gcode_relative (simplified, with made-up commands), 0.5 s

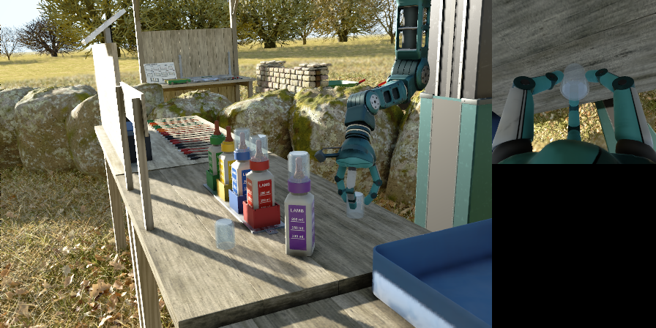R 357 151 843, 0 0 -100, -73 -68 0, 40, tips 0 -28 152, 26 15 152, -24 14 152. Base. Camera 1002 1095 1250, -34 -90 -26, -93 36 -5

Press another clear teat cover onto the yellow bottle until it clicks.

G91 G1 X1.2 Y-4.8 Z17.3 A0.0 B0.0 C-0.5 S22.0
M100 (thumb) 0.0 25.2 -19.0
M100 (index) -27.9 -16.3 -29.5
M100 (middle) 27.0 -15.0 -29.1
